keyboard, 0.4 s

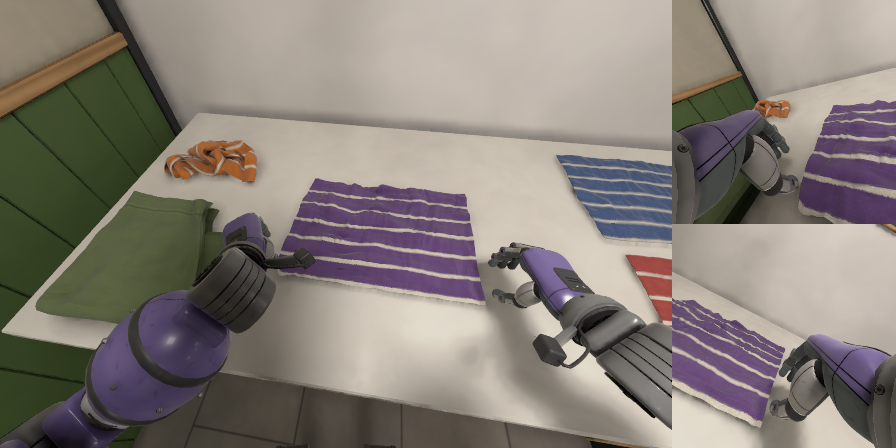R 287 420 208, -11 93 36, 16 -34 93, 38, tips 15 21 124, 21 73 125, 4 73 125, -13 74 122. L -130 422 276, 10 94 33, 48 25 -84, 36, tips 15 -21 125, 21 -72 125, 4 -72 126, -13 -72 121. Base. Head 0 52. Camera 1279, 0 79 62, 100 0 0

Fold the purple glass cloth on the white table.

R> d2 r13 w14 k7 l1 z8 thumb 0 -3 0 index 0 5 0 middle 0 3 0 ring 0 4 0 L> d1 r16 w18 k5 e13 j4 z10 thumb 0 4 0 index 0 -4 0 middle 0 -3 0 ring 0 -4 0
